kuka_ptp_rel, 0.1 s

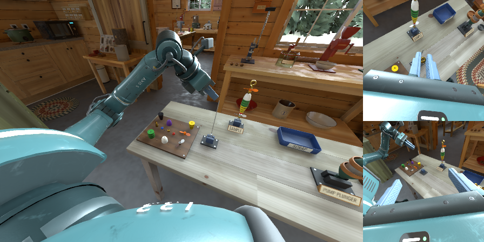R joints 1 54 61 130 -54 89 -15, 288 -308 364, 54 79 -28, 83 -56 3, 110. L joints 63 41 -35 118 -109 89 17, 487 121 264, 51 -49 -71, -69 -72 0, 13. Torso joints 350. Base. Head 28 41. Camera 103 40 474, 66 35 -66, 47 -88 0

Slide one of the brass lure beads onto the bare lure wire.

L: PTP_REL {A1 0.67, A2 -1.29, A3 -0.91, A4 -1.46, A5 -0.86, A6 -0.21, A7 -0.21}
L: GRIP(0.0)
